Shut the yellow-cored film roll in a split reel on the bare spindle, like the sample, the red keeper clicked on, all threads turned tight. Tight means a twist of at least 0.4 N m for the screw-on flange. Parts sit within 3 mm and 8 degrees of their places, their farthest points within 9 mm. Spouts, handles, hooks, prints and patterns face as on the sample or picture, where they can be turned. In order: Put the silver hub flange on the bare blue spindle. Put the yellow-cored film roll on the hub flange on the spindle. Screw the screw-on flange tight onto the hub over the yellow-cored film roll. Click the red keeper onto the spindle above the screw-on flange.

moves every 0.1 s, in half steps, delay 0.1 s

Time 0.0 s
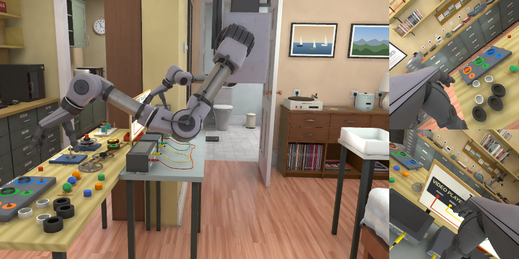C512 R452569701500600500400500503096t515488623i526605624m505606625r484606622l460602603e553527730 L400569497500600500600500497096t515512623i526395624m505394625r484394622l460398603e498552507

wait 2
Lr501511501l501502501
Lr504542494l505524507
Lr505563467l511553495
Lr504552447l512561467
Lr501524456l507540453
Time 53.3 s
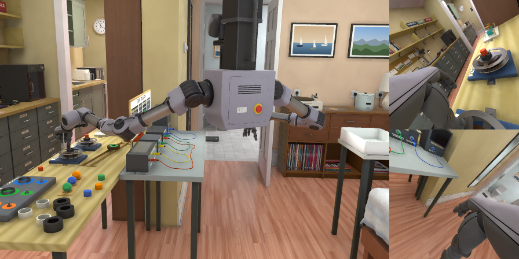C512 R594623770500600500454500589096t515488623i526605624m505606625r484606622l460602603e669580696 L332618686484597519561524425065t511494624i524414625m505414625r489460566l473463559e426582622

L566502467500496500500t505499500
L544504441500484498500t504501500
L521502426502470498500t503503500
L491502422502464500500t500505500
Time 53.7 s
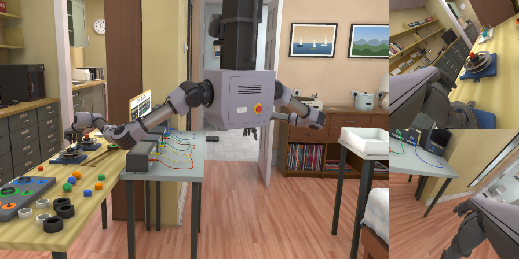C512 R594623770500600500454500589096t515488623i526605624m505606625r484606622l460602603e669580696 L345618680483597517565524428059t517488624i524414625m505414625r489460566l473463559e429586600

L467500424500460500500t499506500
L442500440500460500500t497507500
L427498461500460500500t497505500
L437500484500462500500t496503500
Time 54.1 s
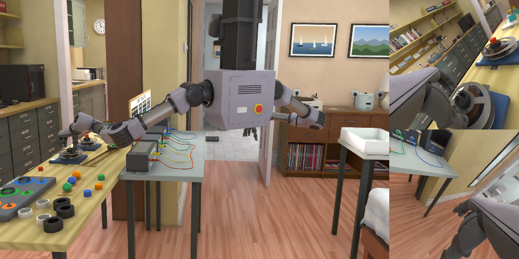C512 R594623770500600500454500589096t515488623i526605624m505606625r484606622l460602603e670580696 L339618665479597513582525449064t518493624i524414625m505414625r489460566l473463559e429581591

L456500497498460500500
L492496497498460496500t497499500
L523492490499462492500t499500500i500502500m500502500
L539494489499464488500i499505500m500505500
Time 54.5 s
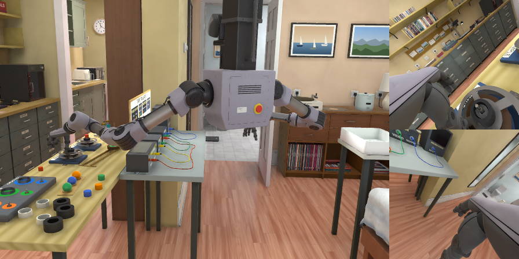C512 R594623770500600500454500589096t515488623i526605624m505606625r484606622l460602603e669580696 L330618663478597507594523474068t514497624i524414625m505414625r489460566l473463559e430587605

L542502497499464486500i499509500m500509500
L539506513499464486500t501500500i499510500m500510500
L536506528501464486500i499511500m500511500
L525508538501464486500i499511500m500511500
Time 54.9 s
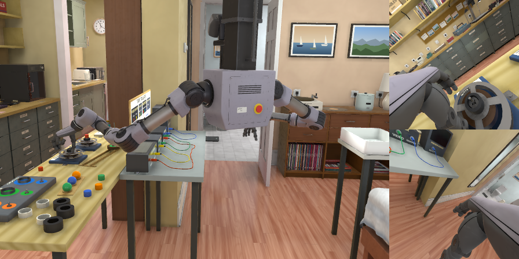C512 R594623770500600500454500589096t515488623i526605624m505606625r484606622l460602603e669580696 L338617662486599502599514500060t514497624i523422625m505422625r489460566l473463559e431590609

L513510543499464486500i499511500m500511500
L504510532499464486500t500495500i500501499m500501499
L501512514499468486500t501480499i499507498m500505497r500500498l500500498
L502510502499480490500t502464495i499515495m500511495r500500497l500500497
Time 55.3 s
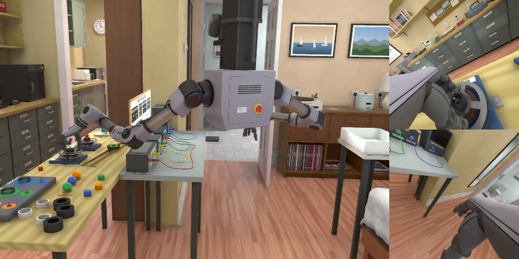C512 R594623770500600500454500589096t515488623i526605624m505606625r484606622l460602603e669580696 L342619669495600500596504527048t515496624i522431626m505433625r489460566l473463559e433592629

L502506500500492496500t503457489i498520494m500518493r500500497
L504506502t502469490r500500497l500500498
Lt503464486i498526491m500523491r500500497l500500498
L504506502500504498500r500500497l500500498
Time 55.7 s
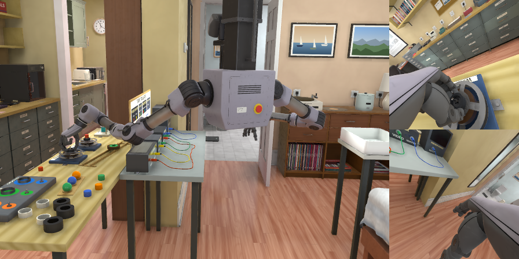C512 R594623770500600500454500589096t515488623i526605624m505606625r484606622l460602603e669580696 L342620669499600500593501536029t516478624i522433625m505434624r489460563l473463556e433590634

L504514500500512498500i498526491r500500497l500500498
L506520500500524498500r500499497l500499498
L508520501500540498500
L510520501500554498500t504461485i498523492m500520491r500499498l500499498
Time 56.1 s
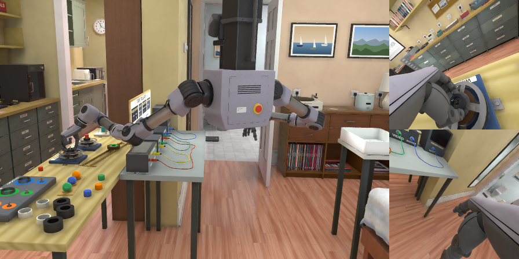C512 R594623770500600500454500589096t515488623i526605624m505606625r484606622l460602603e669580696 L341620669499600500596501529028t515480624i522436625m505437624r489459559l473462554e433590631

L510520499500558498500
L510520499500558496500r500499498l500499498
L510520499500558496500
L508520497500558496500
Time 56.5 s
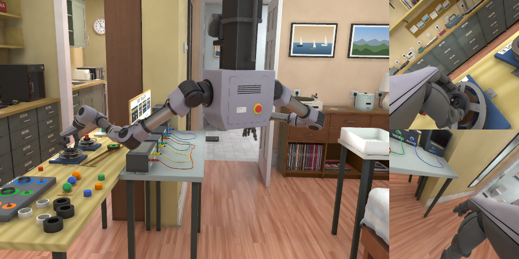C512 R594623770500600500454500589096t515488623i526605624m505606625r484606622l460602603e669580696 L341620669498600500600502490028t515480624i522435626m505437624r488458557l473461552e431591619

L508520497500558498500
L510520497500558498500
L510520497498558496500
L508520495498558496500
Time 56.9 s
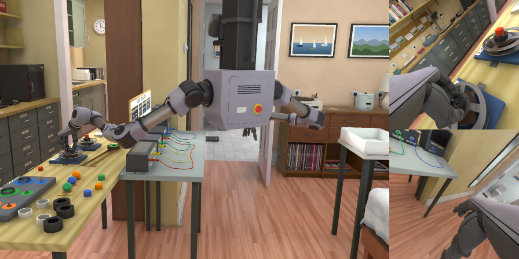C512 R594623770500600500454500589096t515488623i526605624m505606625r484606622l460602603e669580696 L341620670498600500588502452028t516480624i522436626m505437624r488458556l472461551e429586609

L508520495500558498500
L508520493500560498500
L508520493498558498500
L508520493498558498500
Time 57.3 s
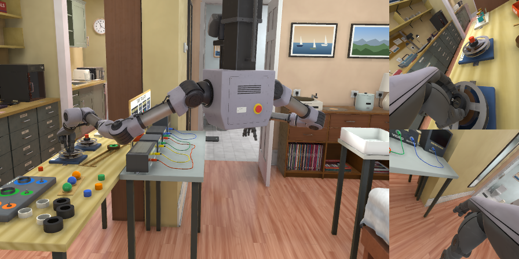C512 R594623770500600500454500589096t515488623i526605624m505606625r484606622l460602603e669580696 L341620670499600501561501420028t517480624i522435626m505437624r488458556l472461551e425581608

L508520493498558498500
L506520494498556498500
L506520494496548498500t500462486i498524491r500499500l500499500
L506518494496536500500
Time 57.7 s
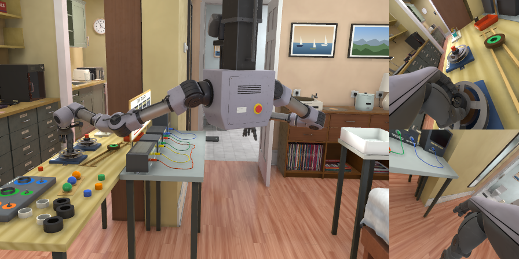C512 R594623771500600500454500589096t515488623i526605624m505606625r484606622l460602603e669580696 L341620670499600501525501403028t519480624i522435626m505438624r488458556l472461551e422574619

L507518491498520500500
L507518491498508500500
hold
hold
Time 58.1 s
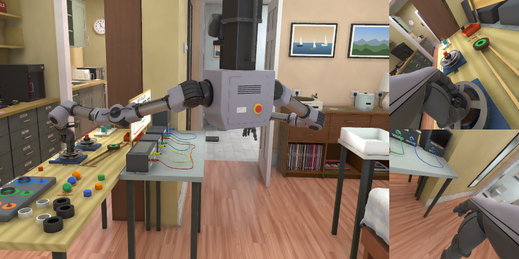C512 R594623771500600500454500589096t515488623i526605624m505606625r484606622l460602603e669580696 L341620670499600501509501400028t519480624i522435626m505438624r488457556l472460551e420567628

L503510492498500500500t500471492i499518494m500515494
L503500492498498500500t500490498i499506498m500505498
L503500492498494500500t500501500i500499500m500500499
L502502494498492500500m500500499
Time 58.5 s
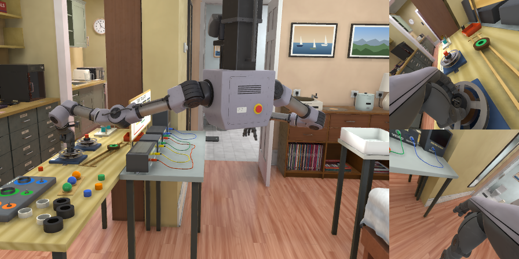C512 R594623771500600500454500589096t515488623i526605624m505606625r484606622l460602603e669580696 L342620670499600500511500401030t519480624i522434626m505437625r488457556l472460551e420568627

L502502494498490500500t500501500m500500499
L502502496500490500500t500501500i500501500
L502502496500492500500t500503500i500499500m500499500
L502502496500492500500t499505500i501493499m500493500r500501503l500501502
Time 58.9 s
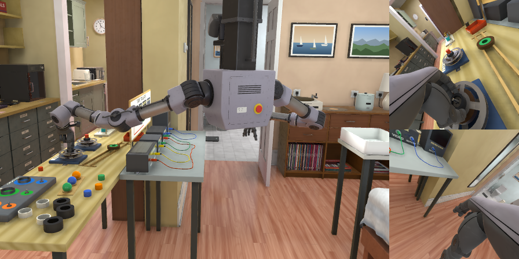C512 R594623770500600500454500589096t515488623i526605624m505606625r484606622l460602603e669580696 L342620670500600500518500402033t519481624i522432626m505434625r488457556l472460551e421571623

L500498496500484500500t498506500i501488499m500487500r500502506l500501504
L500496496500474500500t497503501m500487500r500503507l500501504
L500496498500460502500t497500500i500496499m500493500r500502506l500501505
L500498500502448502500t498497500i500501500m500500501r500501504l500501504
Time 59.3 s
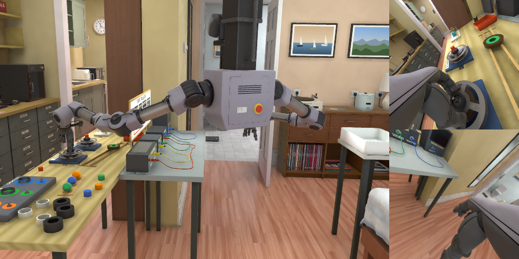C512 R594623770500600500454500589096t515488623i526605624m505606625r484606622l460602603e669580696 L342619669500600499533499405051t516487624i523421625m505421625r489459562l473461555e422575617

L502500500502442500500m500502500r500500503l500501504
L502502500502442500500m500502500
L500500502500440500500
L500500502500442500500
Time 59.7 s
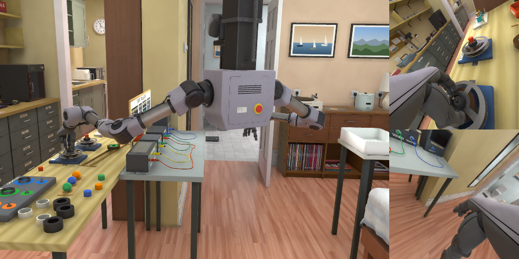C512 R594623770500600500454500589096t515488623i526605624m505606625r484606622l460602603e669580696 L342619669500600499568500427047t515484624i523422625m505422625r489460566l473462559e425581607

L500500502500442500500
L500502500500442500500
L500502500500452500500
L500500502500466502500t500499500i500502500m500502500
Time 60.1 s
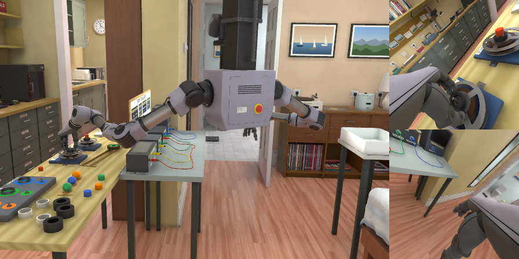C512 R594623770500600500454500589096t515488623i526605624m505606625r484606622l460602603e669580696 L342619669500600500592500461046t515484624i523422625m505422625r489460566l473462559e428586610

L500500500500482502500t500495500i500505500m500505500
L500504500500494500500t500492500i499508500m500508500
L500504498t500490500i499510500m500510500
L500504500t500490500i499511500m500511500
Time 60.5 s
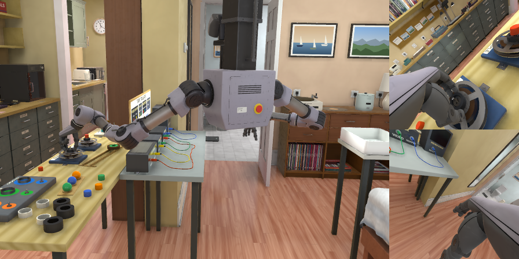C512 R594623770500600500454500589096t515488623i526605624m505606625r484606622l460602603e669580696 L342619669500600500596500472035t515479624i523428625m505429625r489460566l473462559e430588613

L500506500t500502500i500500499m500502500
L500508500t501485496i499508497m500506497r500500499l500500499
Lt503468489i499514495m500512494r500500497l500500497
Lt505457481i498521493m500518491
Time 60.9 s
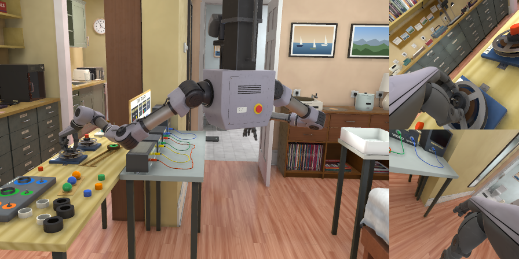C512 R594623770500600500454500589096t515488623i526605624m505606625r484606622l460602603e669580696 L342620669499600500596501472030t515478624i522431625m505433625r489460565l473462559e430589614

Lt505459482m500517492r500500497
Lt505459482i498522493m500519492r500500497l500500498
L500506500500502500500l500500498
L502512500500512500500r500500497l500500498
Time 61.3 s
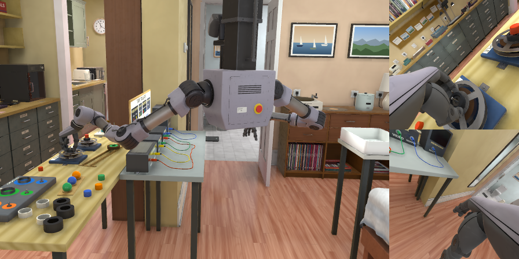C512 R594623770500600500454500589096t515488623i526605624m505606625r484606622l460602603e669580696 L342620669499600500596501472028t515476624i522432625m505433625r489460561l473462556e430589613

L502518498500524498500r500499497l500500498
L502518498500538498500
L504518500500550498500m500517493r500499497l500499498
L504518500500556498500
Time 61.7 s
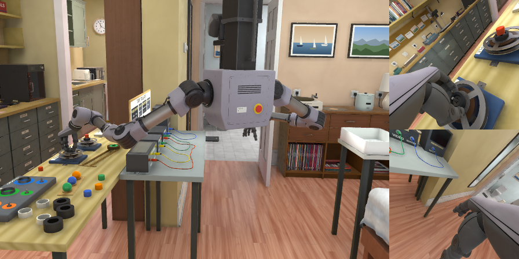C512 R594623770500600500454500589096t515488623i526605624m505606625r484606622l460602603e669580696 L342620669499600500588501453028t518476624i522432625m505434624r488459558l473462554e429587610

L504518502500554498500
L506518502500542498500t498459482r500499499l500499498
L504502502500488500500
Lt493459482r500499499
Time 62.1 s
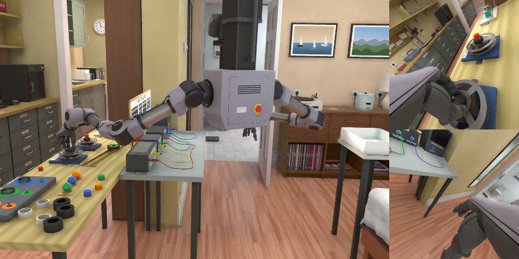C512 R594623770500600500454500589096t515488623i526605624m505606625r484606622l460602603e669580696 L341620669499600500572500430027t523476624i522431625m505435624r488458556l472461552e426582607

hold
hold
hold
L504512502502512498500t496459482l500499500
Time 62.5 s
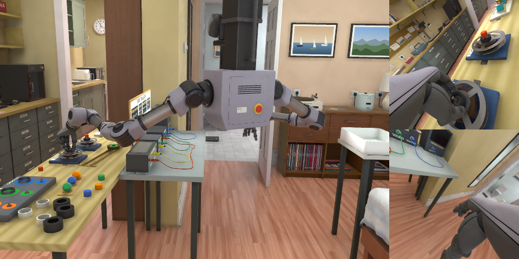C512 R594623770500600500454500589096t515488623i526605624m505606625r484606622l460602603e669580696 L342620669499600500579501439028t519476624i522431625m505434625r488457555l472460551e427584607

L504520504502520498500
L506522504500524498500
L508520505500522498500
L508520505500516498500t505459482m500517492
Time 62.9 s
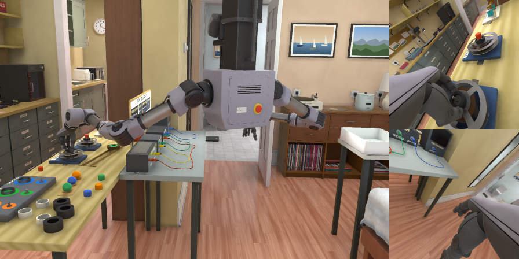C512 R594623770500600500454500589096t515488623i526605624m505606625r484606622l460602603e669580696 L341620669499600500572501431027t515476624i522431625m505435624r488457555l472459551e427583607

hold
hold
L510520505500514498500
L510520505500524498500
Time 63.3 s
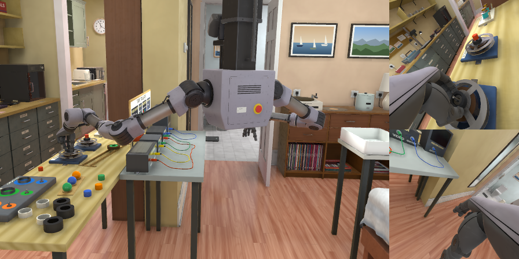C512 R594623770500600500454500589096t515488623i526605624m505606625r484606622l460602603e669580696 L341620669499600500569501427027t516476624i522431625m505436624r488457555l472459551e426582607

L511520507500528496500
L513520507500526496500
L513520507500518498500
Lt498459482m500514494
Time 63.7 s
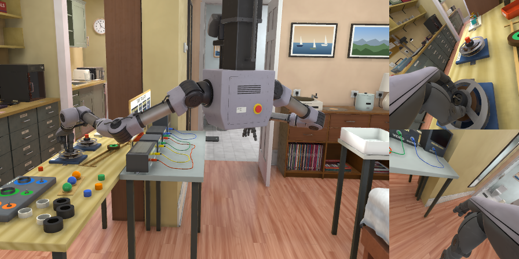C512 R593623770500600500454500589096t515488623i526605624m505606625r484606622l460602603e669580696 L341620668499600500557500418026t521476624i522431625m505438624r488457555l472459551e425580609

L515520507500506498500
hold
Lt499459482m500514493
hold
L515518507500502498500t499468489i499517495m500511495
L515512507500494498500t499489498i500506499m500504499
